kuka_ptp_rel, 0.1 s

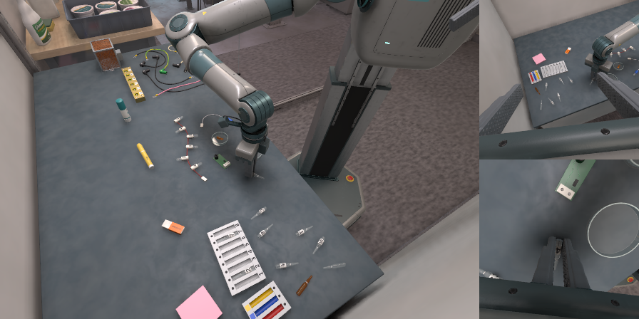R joints 21 71 -43 127 -117 85 -25, 392 -405 17, -1 0 -100, -96 28 1, 13. L joints 159 20 -135 130 -3 5 -34, 461 -69 498, 29 -71 -64, -92 -39 1, 128. Torso joints 797. Camera 852 -386 652, -62 -7 -78, -14 99 2

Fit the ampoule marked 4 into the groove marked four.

R: PTP_REL {A1 -0.14, A2 0.08, A3 -0.03, A4 0.36, A5 -0.51, A6 -0.08, A7 0.34}
R: GRIP(9.7)
